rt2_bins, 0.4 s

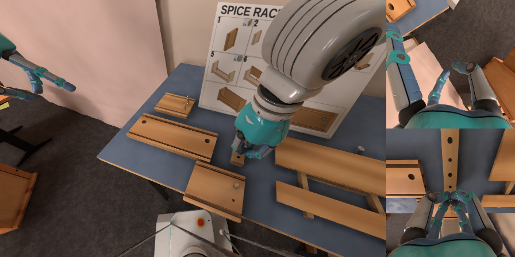R 285 -137 69, 0 0 -100, -94 -34 0, 1, tips 0 -8 123, 8 0 123, 0 6 123, -6 0 123. L 419 326 157, 0 0 -100, -100 10 0, 10, tips 0 12 124, 96 0 109, 0 -11 123, -93 0 111. Base. Head -5 52. Camera 151 -7 331, 61 -5 -79, -9 -100 0

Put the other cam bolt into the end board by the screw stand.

0 74 150 134 128 128 128 255 128 128 128 128 128 128 128 128 128 128 128 128 128 128 128 128 128 128 234 128 128 128 128 128 128 128 128 128 128 128 128 128 128 128 128 128
